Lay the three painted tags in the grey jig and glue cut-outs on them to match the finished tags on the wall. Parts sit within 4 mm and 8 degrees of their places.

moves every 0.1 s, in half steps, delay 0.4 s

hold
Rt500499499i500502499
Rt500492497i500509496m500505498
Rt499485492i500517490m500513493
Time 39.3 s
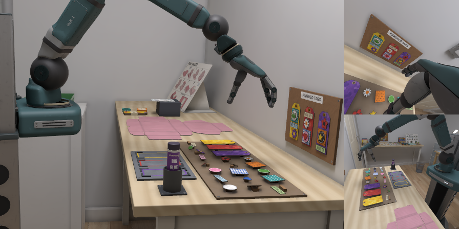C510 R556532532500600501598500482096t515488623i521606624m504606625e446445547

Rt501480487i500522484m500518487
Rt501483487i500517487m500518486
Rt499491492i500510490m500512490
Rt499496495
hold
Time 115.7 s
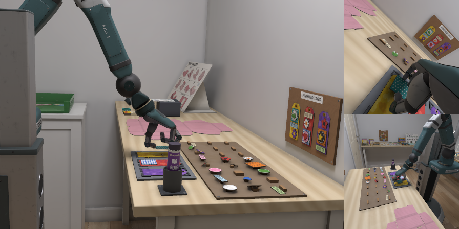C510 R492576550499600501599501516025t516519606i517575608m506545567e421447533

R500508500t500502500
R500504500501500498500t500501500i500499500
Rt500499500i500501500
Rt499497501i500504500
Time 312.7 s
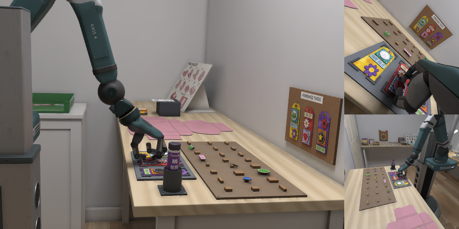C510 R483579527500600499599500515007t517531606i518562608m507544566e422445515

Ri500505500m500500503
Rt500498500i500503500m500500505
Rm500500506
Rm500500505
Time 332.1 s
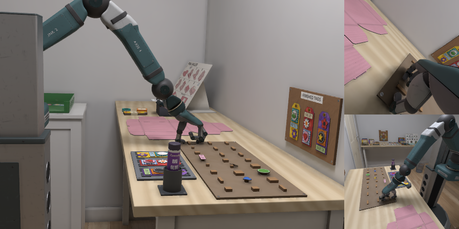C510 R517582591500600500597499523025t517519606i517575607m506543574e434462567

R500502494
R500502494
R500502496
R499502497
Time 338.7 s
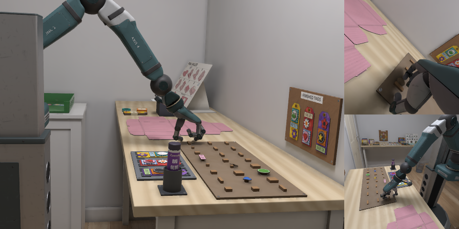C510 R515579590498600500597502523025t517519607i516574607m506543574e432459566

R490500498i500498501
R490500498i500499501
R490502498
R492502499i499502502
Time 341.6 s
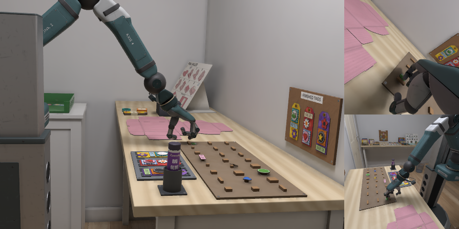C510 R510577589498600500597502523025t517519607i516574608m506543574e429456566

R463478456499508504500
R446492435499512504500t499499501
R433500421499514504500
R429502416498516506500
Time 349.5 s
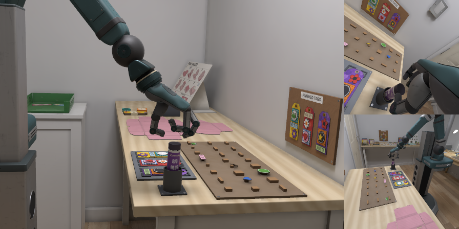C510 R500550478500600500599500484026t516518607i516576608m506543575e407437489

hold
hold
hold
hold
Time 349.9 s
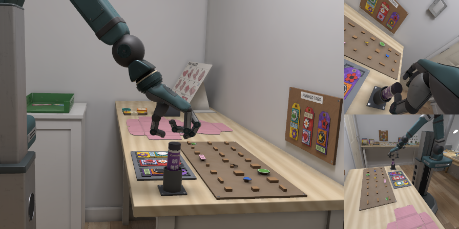C510 R500550477500600500599500484026t516518607i516576608m506543575e408437488

R503514499
R505528498
R503530497
R501522498
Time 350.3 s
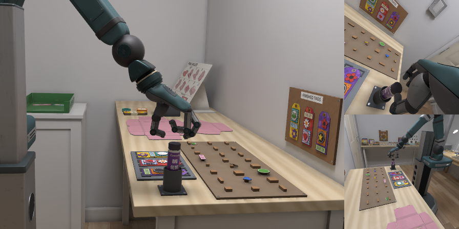C510 R500550477500600500599500484026t516518607i516576608m506543575e408437488

R500514500
R500510500
hold
hold
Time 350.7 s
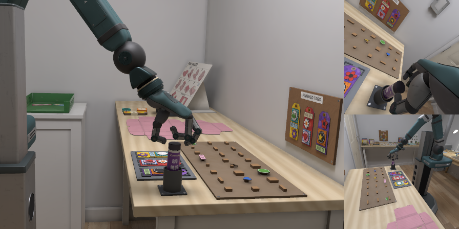C510 R501554476500600500599500484026t516518607i516576608m506543575e411438487

Rt501506500i501494500
Ri500498500
Rt501503499i501497499m500500498
Rt501507500i501495500m500500499
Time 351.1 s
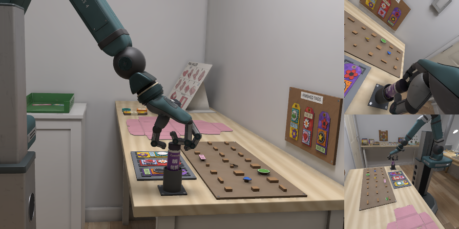C510 R501557476500600500599500484026t516518607i516576608m506543575e413439487

Rt501506500
Rt500503500i500495500m500500501
Rt500496500i500499500
Rt500499498i501497498m500500499
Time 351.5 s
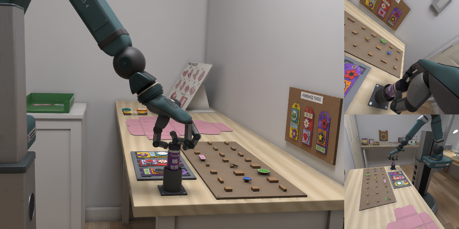C510 R501557476500600500599500484019t517523606i517572607m506543574e413439487

Rt500504498i501494497m500500497
Rt500508498i501491497
Ri501493498m500500497
Rt501508498i501492498m500500497
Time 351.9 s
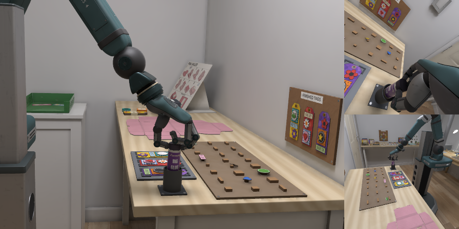C510 R501557476500600500599500484016t517525607i517568608m506543574e413439487

Rt501509497i501492497m500500497
Rm500500497
Rm500500497
R500498500
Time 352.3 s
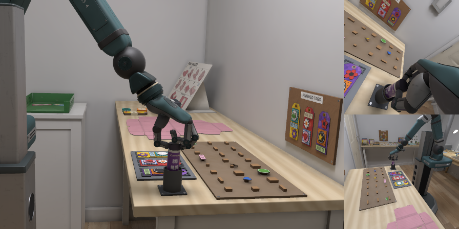C510 R501557476500600500599500484013t517526606i518566607m506543571e413439487

R500482500m500500497
R500464500
R500442500
R499428502t500508497m500501498
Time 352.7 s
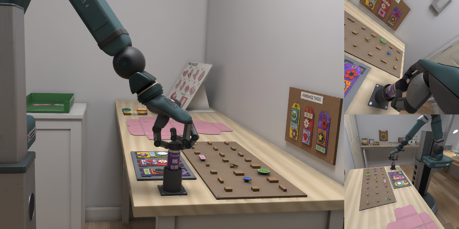C510 R501557476500600500599500484013t517526607i517566608m506543567e413439487

R497440518500496500500
R496462539500492500500
R496484567500484500500
R492502589500480500500
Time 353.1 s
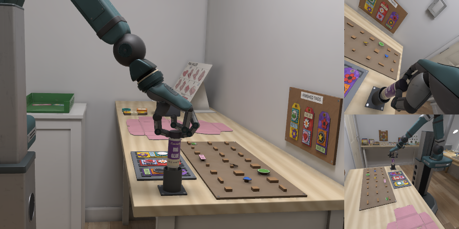C510 R501547476500600500599500484013t517527607i517566608m506544564e408437488

R490512601500476500500
R490518605500476500500
R490522605502476501500
R489522607502476501500t500507497m500501500
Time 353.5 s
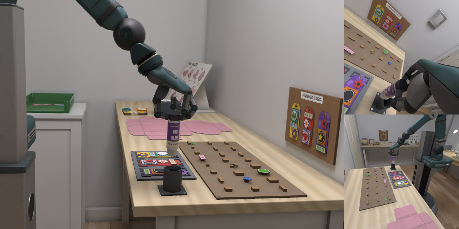C510 R500540487500600500600500493014t517527607i517566608m506545563e400435490

R489522607500476500500
R489522607500474500500
R489522609500476500500
R487522608502476501500
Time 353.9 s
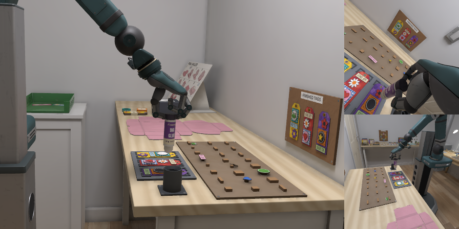C510 R498544508500600500599500511014t517527607i517566608m506545563e401435493

R489520603502478501500
R490520595503480499500
R491516576503484499500
R492510555502490501500
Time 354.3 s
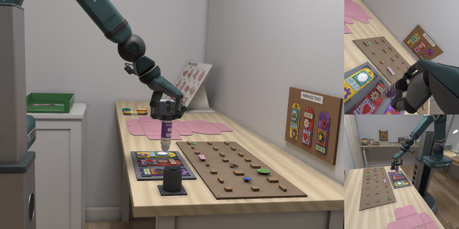C510 R495549530500600499596501529014t517527607i517566608m506545563e406436499

R495506530502494501500
hold
hold
hold
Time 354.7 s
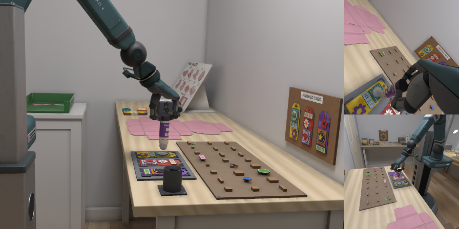C510 R494553547500600500591500542014t517527607i517566608m506545563e411439505

R502508501
R502516501
R502518501
R500514500500500500500
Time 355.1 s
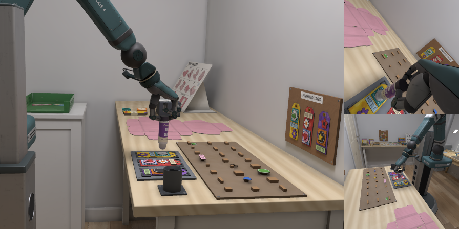C510 R493553550500600500590500543014t517527607i517566608m506545563e412439506

R500500500
R500484496
R499482480500504500500
R499486457500510500500
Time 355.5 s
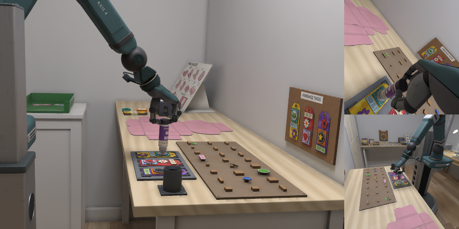C510 R494556550500600500590500543014t517527607i517566608m506545563e413440507

R499494429500516500500
R497498407500520500500
R495500393500522500500
R497500388500524500500
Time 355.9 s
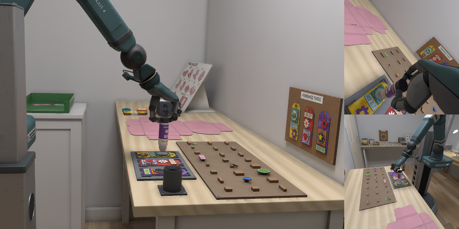C510 R494554547500600500591500541014t517527607i517566608m506545563e412439506

R499500390500526500500
R498500397500524500500
R499506418497518501500
R500512444497512501500
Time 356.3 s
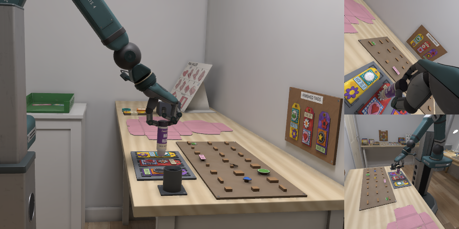C510 R493554527500600501596500527014t517527607i517566608m506545563e408437500

R501518470
R500516487
R500498496
R499484497
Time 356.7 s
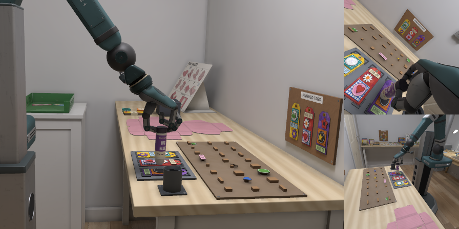C510 R492554509500600501599500511014t517527607i517566608m506545563e405436495

R501480498
R500482500
R502490501
hold
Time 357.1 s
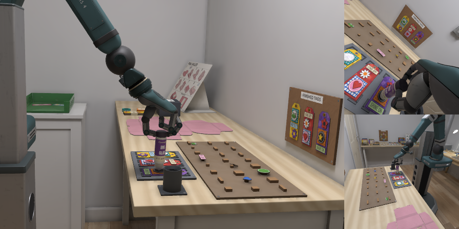C510 R492556506500600500600500510014t517527607i517566608m506545563e407436494

hold
hold
R503490486500504500500
R507478471500508500500
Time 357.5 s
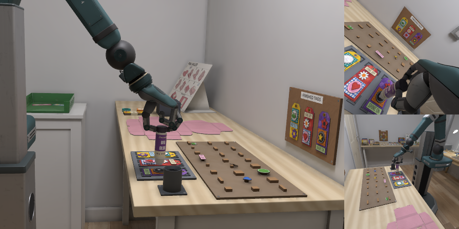C510 R492553506500600500600500510014t517527607i517566608m506545563e404436494

R514462452500512500500
R518452434500516500500
R521452420500520500500
R522460412500522500500
R524478415498520499500
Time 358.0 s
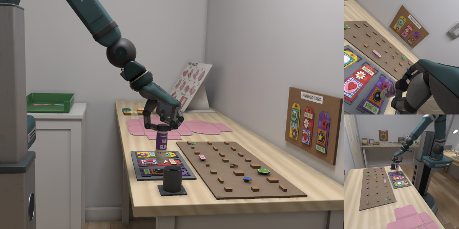C510 R493551503500600500600500507014t517527607i517566608m506545563e403435493

R521498422498516499500
R513524447498510499500
R506546472500506500500
R500556487
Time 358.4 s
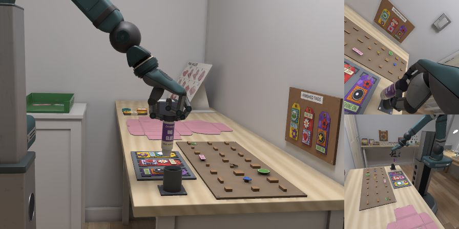C510 R498541488500600501600500493014t517527607i517566608m506545563e399434491

R500554496
R499544497
R498532499
R498520499
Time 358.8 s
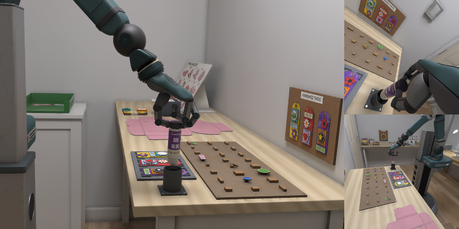C510 R501545477500600500599500484014t517527607i517566608m506545563e405436488

R500510500t499505498i501494498
Rt500502499i501498499
Rt500499500i500501500
Rt500496501i500503500
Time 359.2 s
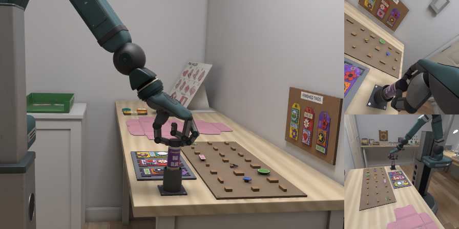C510 R501555476500600500599500484014t517527607i517566608m506545563e412438487

Rt499494500i499505500
Rt498491501i499509499m500499505
Rt499495499i499507499m500498507
Ri499504500m500498507
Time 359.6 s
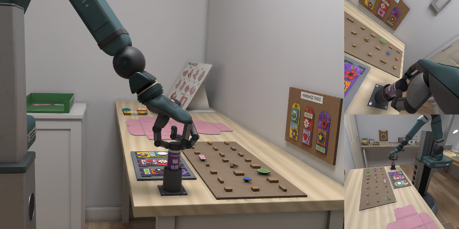C510 R501556476500600500599500484015t517526607i518567608m506545563e413439487

Rm500500506
Rm500500505
hold
hold
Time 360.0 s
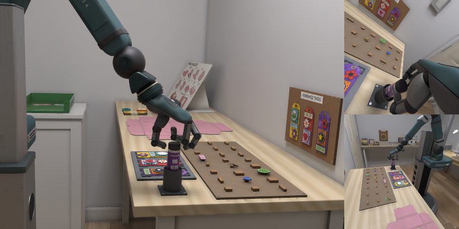C510 R501556476500600500599500484026t516518607i517575607m506544567e413439487

R500492500
R499482502t500501500
R502468505500498500500t500502500i500497499m500500499
R508460514500496500500t500501500i500498500m500500501
